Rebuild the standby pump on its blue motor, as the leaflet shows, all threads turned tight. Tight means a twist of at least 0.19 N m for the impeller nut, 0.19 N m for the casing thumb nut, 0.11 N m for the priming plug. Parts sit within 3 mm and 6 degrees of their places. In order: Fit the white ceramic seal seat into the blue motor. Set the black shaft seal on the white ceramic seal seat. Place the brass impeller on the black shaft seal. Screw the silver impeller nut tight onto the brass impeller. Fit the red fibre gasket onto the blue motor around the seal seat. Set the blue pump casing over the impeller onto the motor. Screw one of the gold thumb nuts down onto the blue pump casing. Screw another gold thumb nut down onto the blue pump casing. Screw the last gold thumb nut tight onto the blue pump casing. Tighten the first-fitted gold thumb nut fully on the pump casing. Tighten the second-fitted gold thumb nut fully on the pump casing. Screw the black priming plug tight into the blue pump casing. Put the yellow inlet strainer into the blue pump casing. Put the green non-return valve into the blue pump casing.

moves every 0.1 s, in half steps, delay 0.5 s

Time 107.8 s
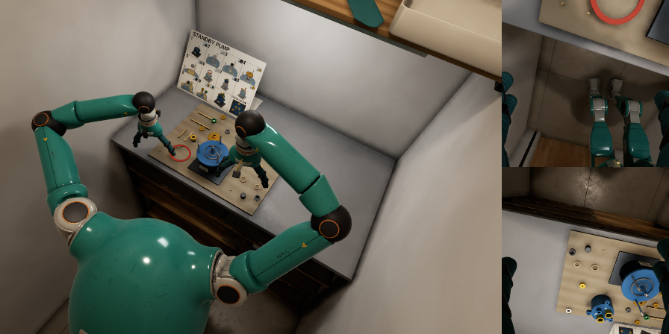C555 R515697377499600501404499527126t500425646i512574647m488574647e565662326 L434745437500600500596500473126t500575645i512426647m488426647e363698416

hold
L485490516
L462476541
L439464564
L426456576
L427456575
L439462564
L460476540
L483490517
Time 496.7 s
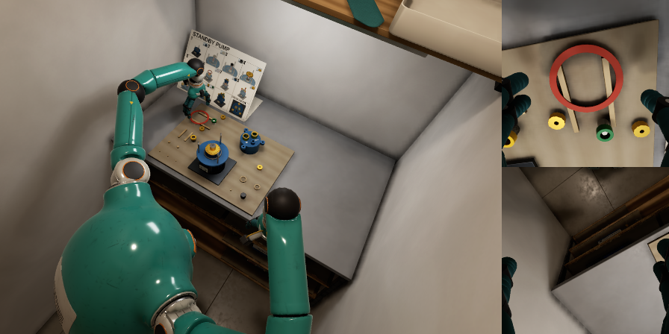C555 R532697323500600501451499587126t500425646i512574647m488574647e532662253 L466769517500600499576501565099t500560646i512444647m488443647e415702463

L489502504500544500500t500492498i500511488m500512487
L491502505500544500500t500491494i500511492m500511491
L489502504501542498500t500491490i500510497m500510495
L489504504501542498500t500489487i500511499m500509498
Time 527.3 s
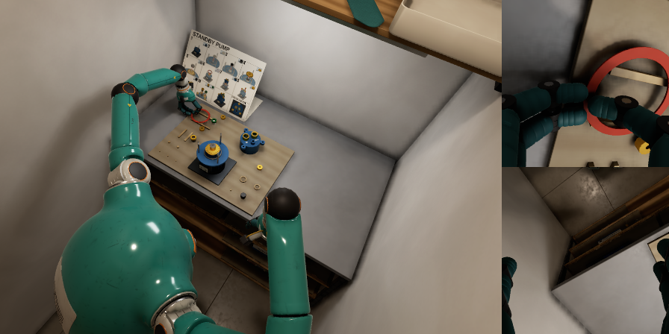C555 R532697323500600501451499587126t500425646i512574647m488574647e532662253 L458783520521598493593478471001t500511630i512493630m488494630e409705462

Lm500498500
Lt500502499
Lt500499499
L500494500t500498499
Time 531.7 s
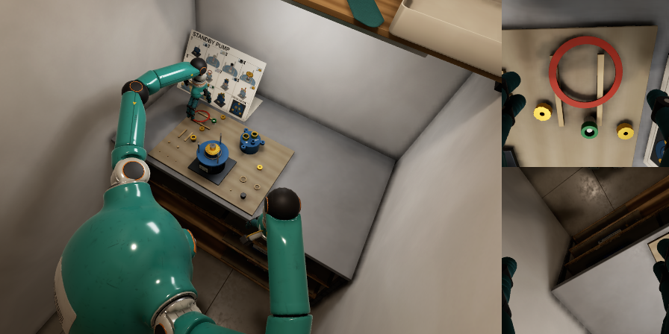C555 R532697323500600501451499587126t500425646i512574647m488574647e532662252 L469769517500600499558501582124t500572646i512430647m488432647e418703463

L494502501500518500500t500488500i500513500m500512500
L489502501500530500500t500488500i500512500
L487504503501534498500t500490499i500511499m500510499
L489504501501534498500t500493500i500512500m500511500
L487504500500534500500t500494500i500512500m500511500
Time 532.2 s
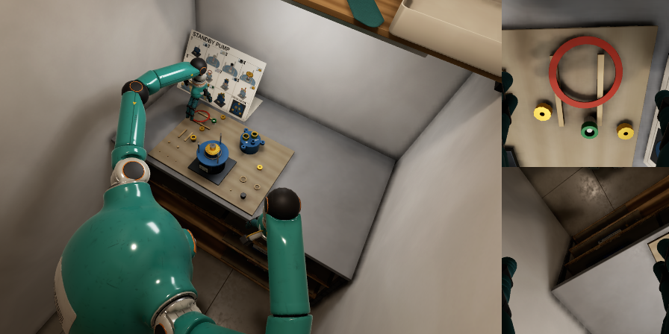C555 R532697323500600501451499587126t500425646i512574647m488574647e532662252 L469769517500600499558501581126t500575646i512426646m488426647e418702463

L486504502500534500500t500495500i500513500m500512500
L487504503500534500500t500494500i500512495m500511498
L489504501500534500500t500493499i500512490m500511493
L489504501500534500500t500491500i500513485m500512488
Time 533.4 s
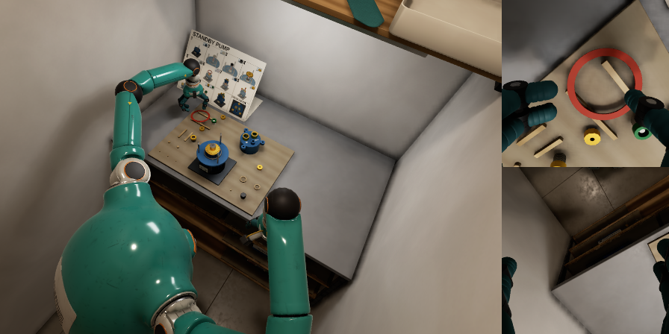C555 R532697323500600501451499587126t500425646i512574647m488574647e532662252 L461771518500600500597500522054t500542642i512472631m488470631e412702462

Lt500494500
Lt500497500m500500499
Lt500496499i500502499m500501499
L499506502t500496500i500501500m500500501
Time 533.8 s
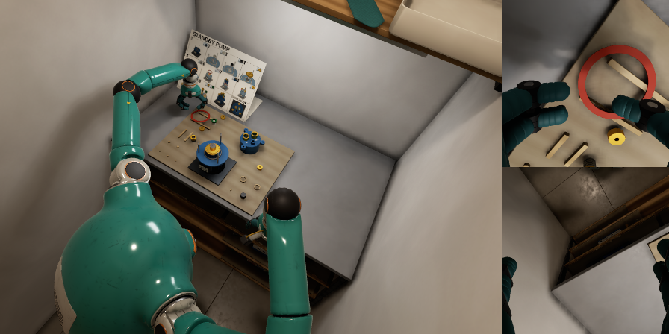C555 R532697323500600501451499587126t500425646i512574647m488574647e532662252 L459772519500600500600500497032t500529630i512480631m488479630e411702462

L497526500t500498499i500502499m500502500
L498544499t500499500i500499500m500500501
L500546500t500499500e506504499
L500540500
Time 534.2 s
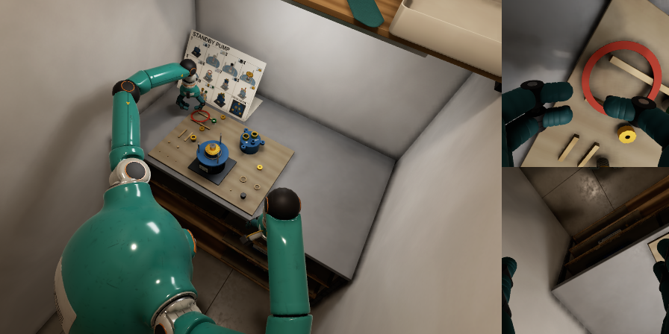C555 R532697323500600501451499587126t500425646i512574647m488574647e532662252 L458772519500600500600500492024t500523629i512482631m488482630e411702462

L500530500
L498524499
L500510500
L500504500
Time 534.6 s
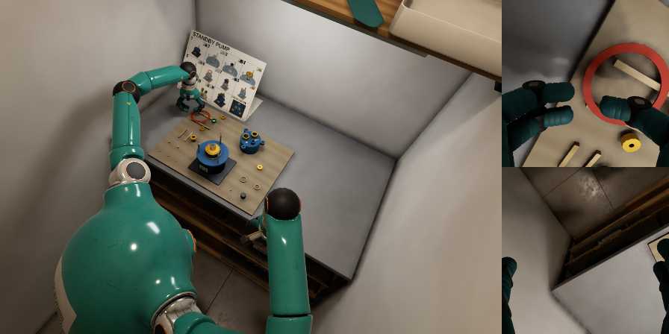C555 R532697323500600501451499587126t500425646i512574647m488574647e532662252 L458778519500600499600500492021t500521629i512483630m488483630e411703462

Lt500498500i500501500m500502500
Lt500495500i500505500m500505500
Lm500505500
Lt500496500i500505500m500505499
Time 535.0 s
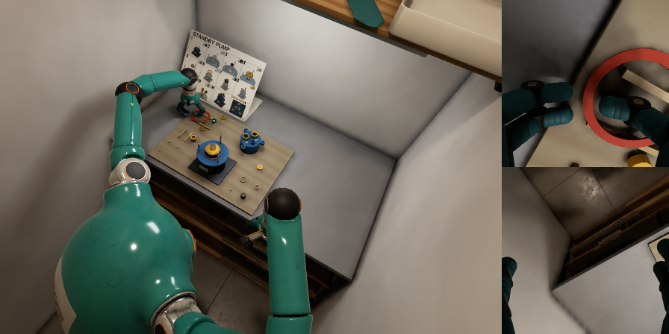C555 R532697323500600501451499587126t500425646i512574647m488574647e531662252 L458784519500600500600500492020t500520629i512482630m488482631e412704463

Lt500497500i500505500m500505499
Lt500497500i500505500m500505500
Lt500497500i500505500m500505500
Lt500496500i500505500m500504500
Lt500501500i500505500m500502500
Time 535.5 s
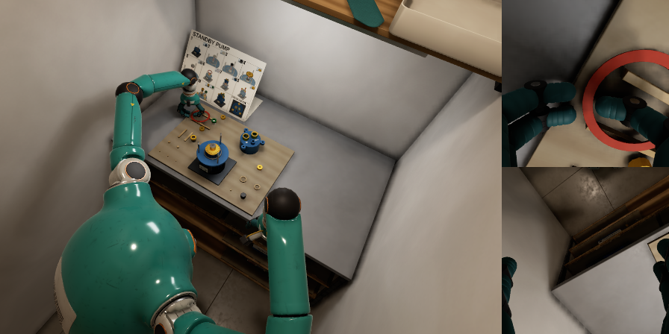C555 R532697323500600501451499587126t500425646i512574647m488574647e531662252 L458784519500600500600500492013t500516629i512485630m488486631e412704463

Lt500500499i500500499
Lt500498498i500501498m500502498
hold
Lt500496499i500502499m500502499
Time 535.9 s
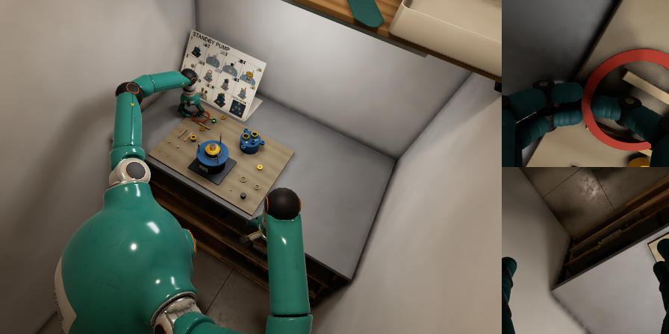C555 R532697323500600501451499587126t500425646i512574647m488574647e531662252 L458784519500600500600500492004t500512629i512491630m488492631e412704463

L500494500t500497499
L500486500
L500474500i500503499
L500466500m500502499
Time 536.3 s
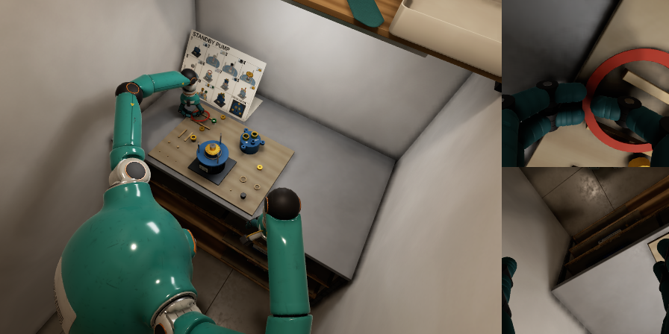C555 R532697323500600501451499587126t500425646i512574647m488574647e531662252 L458784519500600500600500492003t500512629i512492630m488493630e412704463

L500472500
L500488500
hold
hold
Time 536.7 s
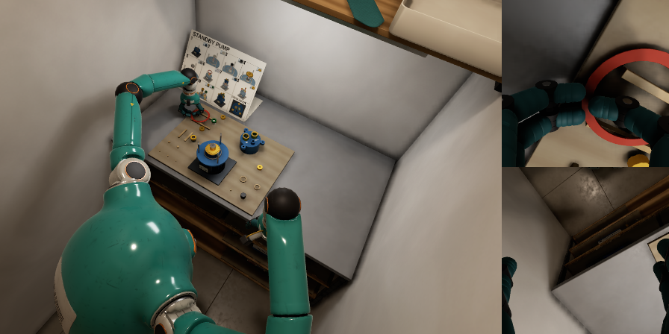C555 R532697323500600501451499587126t500425646i512574647m488574647e531662252 L458782519500600500600500492001t500511629i512492630m488493630e412704462

L496496492501500496500
L494490485502500491500
L493492489
L498498496500500497500
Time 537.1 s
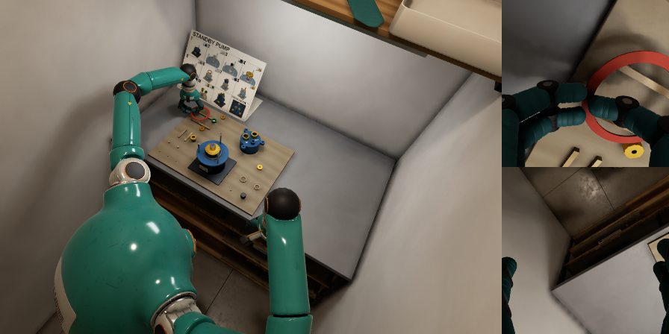C555 R532697323500600501451499587126t500425646i512574647m488574647e531662252 L458778519500600500600500492001t500511629i512493630m488494630e411703462

hold
hold
L499508502500500497500
L499516502
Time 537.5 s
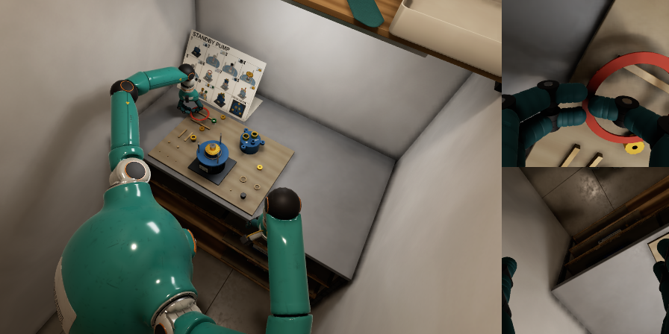C555 R532697323500600501451499587126t500425646i512574647m488574647e531662252 L457777517504600501600497492000t500511629i512493630m488494630e407700461

L500522500
L500520500
L498518499
L498514499
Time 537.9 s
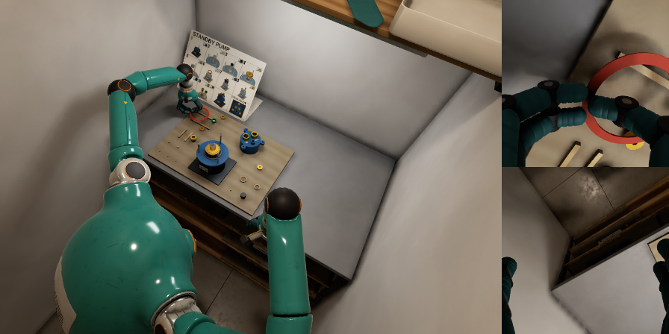C555 R532697323500600501451499587126t500425646i512574647m488574647e531662252 L457777517504600500600496492000t500511629i512494630m488494630e407701461

L500508500
hold
hold
hold
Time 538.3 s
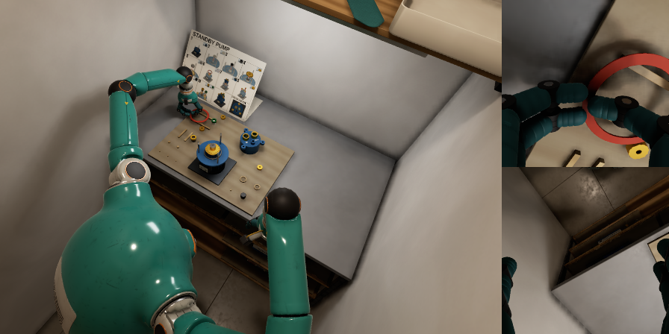C555 R532697323500600501451499587126t500425646i512574647m488574647e531662252 L457781517505600500600495492000t500511629i512494630m488494630e408702461

Lm500501500
Lt500500499i500501500m500501500
Lt500502500i500498500m500498500
Lt500503500i500497500m500497500
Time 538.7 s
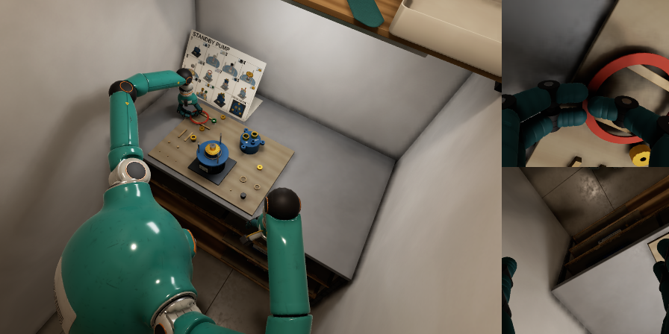C555 R532697323500600501451499587126t500425646i512574647m488574647e531662252 L457782517505600500600495492000t500511629i512494630m488494630e408702461

Lt500504500i500495500m500495500
Lt500508500i500490500m500490500
Lt500511502i500490501m500490501
Lt500511502m500492501
Lt500508502
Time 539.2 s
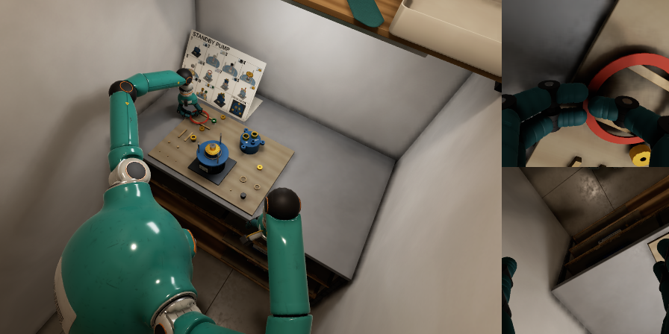C555 R532697323500600501451499587126t500425646i512574647m488574647e531662252 L457782517505600500600495492001t500512629i512493630m488494630e408702461

Li500498500
Lt500501499m500499500
hold
L500496500t500498499
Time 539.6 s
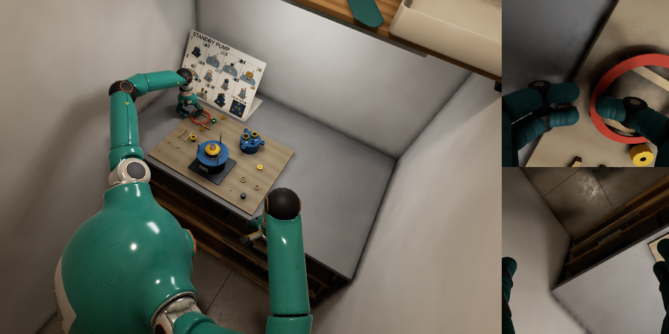C555 R532697323500600501451499587126t500425646i512574647m488574647e531662252 L457782517505600500600495492020t500521630i512484630m488484630e408702461

L500486500t500498499
L500476500t500497499
L500470500t500497500
L500476500t500497500
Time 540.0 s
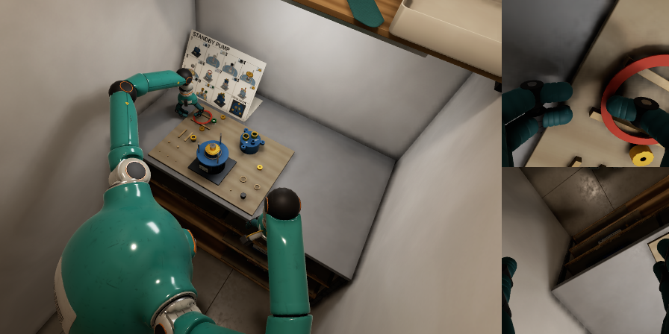C555 R532697323500600501451499587126t500425646i512574647m488574647e531662252 L457782517505600500600495492028t500526630i512481631m488482631e408702461

L500488500
hold
Lt500499500
hold
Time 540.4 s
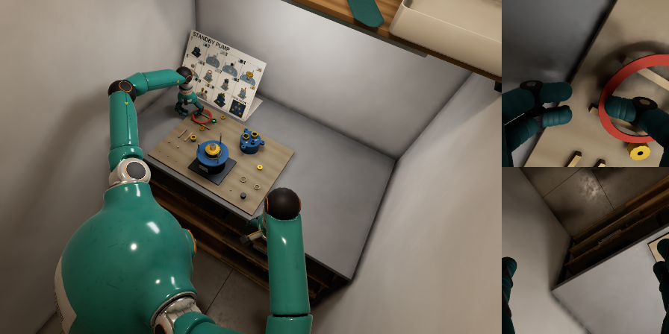C555 R532697323500600501451499587126t500425646i512574647m488574647e531662252 L457779517505600500600495492025t500524629i512481631m488481631e407701461

Lt500502502i500498502m500498502
Lt500513512i500486511m500486511
Lt500530517i500466517m500466517
Lt500544514i500457514m500457514
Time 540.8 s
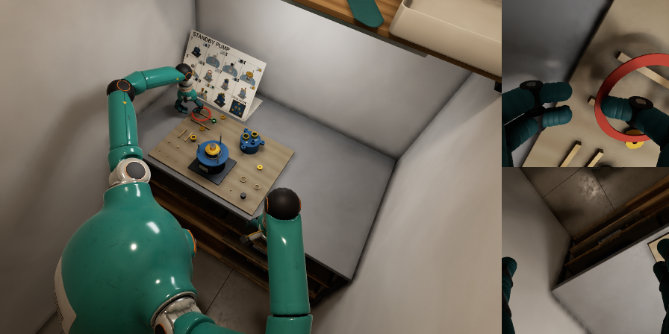C555 R532697323500600501451499587126t500425646i512574647m488574647e531662252 L457776517505600500600495492023t500521629i512481630m488481631e407700461

Lt500540506i500463506m500463506
Lt500525500
Lt500512498i500487498m500487498
hold
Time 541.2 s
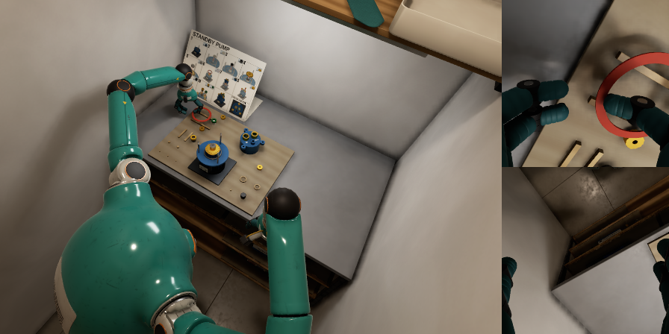C555 R532697323500600501451499587126t500425646i512574647m488574647e531662252 L457776517505600500600495492037t500528637i512474638m488474638e407700461

hold
L515490497499458502500t500492500i500508500m500508500
L531480497495416503500t500488500i500512500m500512500
L538474497493400505500i500511500m500511500
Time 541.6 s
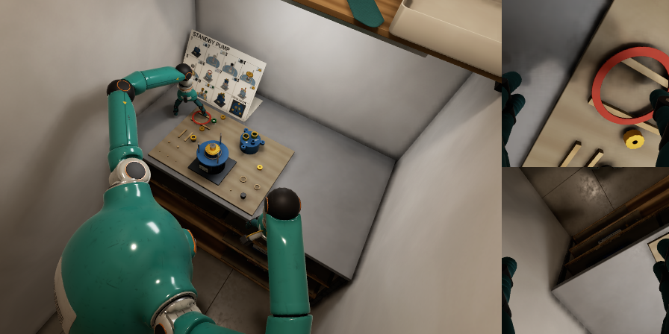C555 R532697323500600501451499587126t500425646i512574647m488574647e531662252 L457776517505600500600495492126t500573646i512430648m488431648e407700461

L535474498495400506500t500498500i500499500m500499500
L535476495497400507500t500498501i500501501m500501501
L534478496498406506500t500500499i500503499m500502499e532500505
L520486498499442504500t500498499i500503499m500503499e522494502
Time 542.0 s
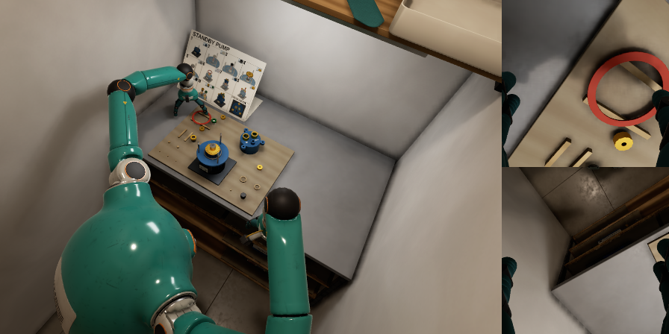C555 R532697323500600501451499587126t500425646i512574647m488574647e531662252 L460774516504600500597496522116t500568646i512434647m488435647e408701461

L508494499500478500500t500497499i500502499m500502499
Lt500497500
Lt500494501i500504501m500504501
Lt500499500i500501500m500501500
